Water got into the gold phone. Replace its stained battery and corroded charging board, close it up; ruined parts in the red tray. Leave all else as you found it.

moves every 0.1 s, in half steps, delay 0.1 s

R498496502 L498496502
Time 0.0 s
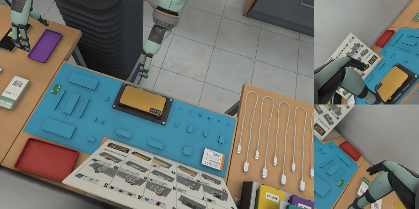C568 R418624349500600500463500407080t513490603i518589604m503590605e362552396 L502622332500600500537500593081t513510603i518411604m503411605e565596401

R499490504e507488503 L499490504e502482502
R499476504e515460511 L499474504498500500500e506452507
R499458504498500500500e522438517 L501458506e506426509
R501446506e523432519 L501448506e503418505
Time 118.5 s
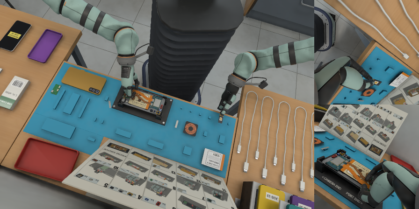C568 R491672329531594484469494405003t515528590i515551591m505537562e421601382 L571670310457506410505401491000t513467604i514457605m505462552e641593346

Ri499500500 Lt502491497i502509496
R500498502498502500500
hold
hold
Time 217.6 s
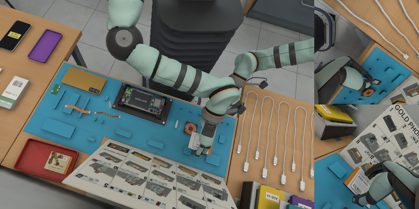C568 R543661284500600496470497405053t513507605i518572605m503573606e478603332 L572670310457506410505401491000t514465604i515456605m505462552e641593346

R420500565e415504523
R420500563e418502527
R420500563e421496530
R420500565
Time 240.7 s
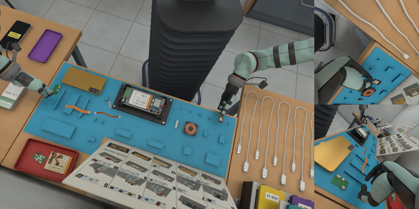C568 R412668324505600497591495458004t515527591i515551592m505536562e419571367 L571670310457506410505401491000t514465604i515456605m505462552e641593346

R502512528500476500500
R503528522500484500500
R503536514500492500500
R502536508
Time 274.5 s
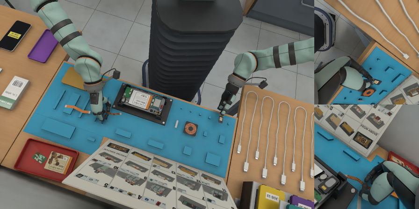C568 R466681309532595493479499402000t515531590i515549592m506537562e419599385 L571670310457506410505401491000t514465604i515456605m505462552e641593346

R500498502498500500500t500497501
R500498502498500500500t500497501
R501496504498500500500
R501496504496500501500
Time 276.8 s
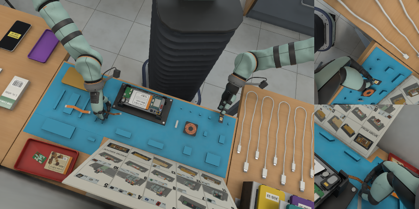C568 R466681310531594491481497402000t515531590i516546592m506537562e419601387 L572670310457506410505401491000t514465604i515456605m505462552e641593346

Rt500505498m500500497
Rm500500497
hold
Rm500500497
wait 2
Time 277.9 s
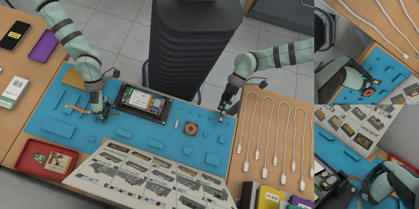C568 R466681309531594491481497402000t515531590i516546592m506537554e419601387 L571670310457506410505401491000t514465604i515456605m505462552e641593346

R502492502t500502499i500498499m500500501
Rm500499503
R500494502
Rm500500502
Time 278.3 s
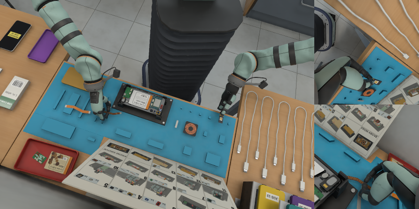C568 R466680309531594491481497402000t515531590i516546592m506537556e419600387 L571670310457506410505401491000t514465604i515456605m505462552e641593346

hold
hold
R500490500
R495484495
R487486489502504500500
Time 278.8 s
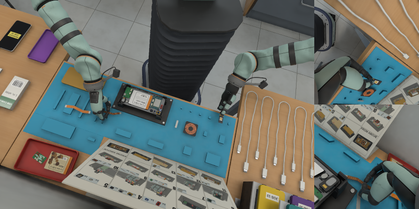C568 R466679309531594491481497402000t515531590i516546592m506537556e419599386 L571670310457506410505401491000t514465604i515456605m505462552e641593346

R480492482503506497500
R474496477501508496500
R474496475501508496500
R482498482502506498500
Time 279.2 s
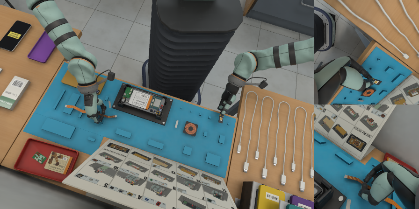C568 R461678304534594491476499403000t515531590i516546592m506537556e419597383 L571670310457506410505401491000t514465604i515456605m505462552e641593346

R489500488
R495500495
hold
hold
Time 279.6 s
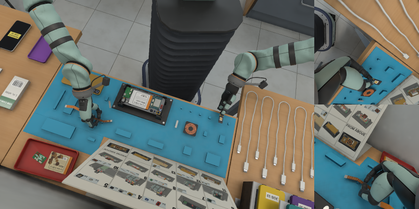C568 R458679302534594491474500403000t515531590i516546592m506537556e419597382 L571670310457506410505401491000t514465604i515456605m505462552e641593346

hold
Rt500501500i500499500
Rt500499500i500501500
Rt500498500i500502500
Rt500497500
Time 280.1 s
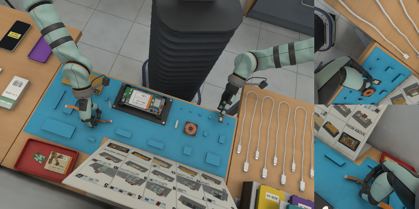C568 R458679302534594491474500403000t515531591i516547592m506537556e419597382 L571670310457506410505401491000t514465604i515456605m505462552e641593346

Rt500499500i500503500m500500502
Rm500500504
Rm500500504
Rm499500504
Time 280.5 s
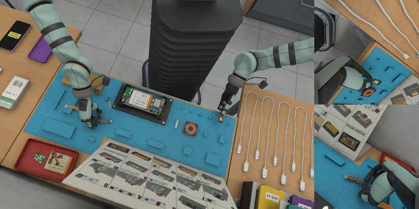C568 R458679302534594490474500403002t515529591i516550592m506537560e419597382 L571670310457506410505401491000t514465604i515456605m505462552e641593346

Ri499500500
R502498502500500502500
hold
R503496503500500502500
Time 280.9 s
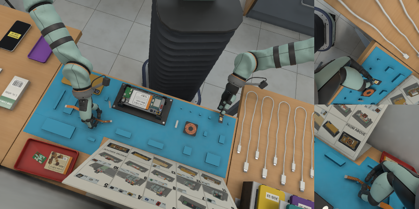C568 R458679302533594491474500403002t515529591i515550592m505537562e419597382 L571670310457506410505401491000t514465604i515456605m505462552e641593346

R503496503500500502500
R500496502501500504500
hold
R502496502500500502500
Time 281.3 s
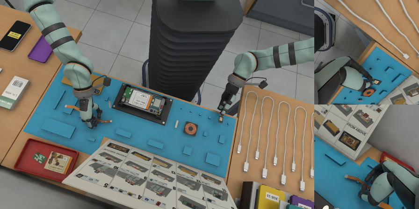C568 R458679302531595491474500403002t515529591i515550592m505537562e419597382 L571670310457506410505401491000t514465604i515456605m505462552e641593346

R502498502500500502500
hold
R500496502500500502500
R500496502499500504500
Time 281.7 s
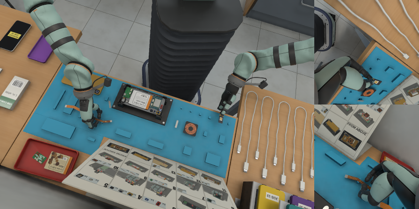C568 R458679302530595492474500403002t515529591i515550592m505537562e419597381 L571670310457506410505401491000t514465604i515456605m505462552e641593346

hold
R503496503500500502500
hold
R502496502500500502500
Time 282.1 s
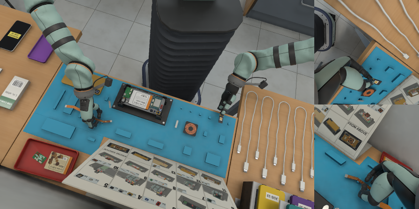C568 R458679302528596492474499403002t515529591i515550592m505537562e419597381 L571670310457506410505401491000t514465604i515456605m505462552e641593346

R502498502501498504500
hold
R502496502500500502500
hold
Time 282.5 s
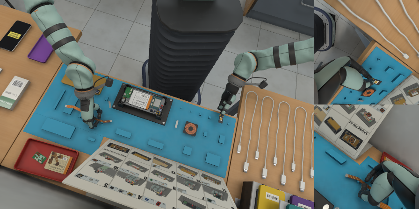C568 R458679302526596492475499403002t515529591i515550592m505537562e419597381 L571670310457506410505401491000t514465604i515456605m505462552e641593346

R502496502500500502500
R500496502501500504500
hold
R502496502498500502500
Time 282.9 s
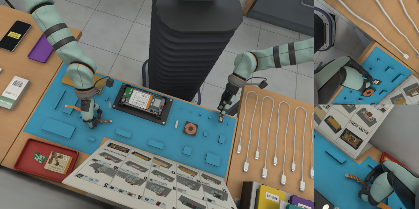C568 R458679302525597493475499403002t515529591i515550592m505537562e419597380 L571670310457506410505401491000t514465604i515456605m505462552e641593346

hold
R502498502500500502500
R500498502501500504500
hold
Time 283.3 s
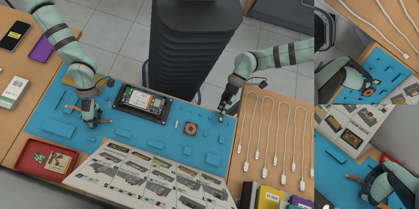C568 R458679302523597493475499403002t515529591i515550592m505537562e420597380 L571670310457506410505401491000t514465604i515456605m505462552e641593346

R502496502500498502500
hold
R502496502500500502500
R502496502501500504500
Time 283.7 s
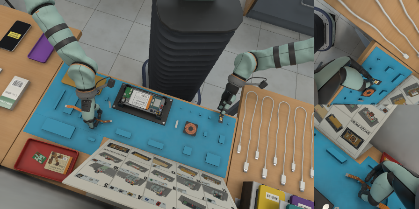C568 R458679302522597493475499403002t515529591i515550592m505537562e420597380 L571670310457506410505401491000t514465604i515456605m505462552e641593346

hold
R500496502500500502500
hold
R502498502498500502500
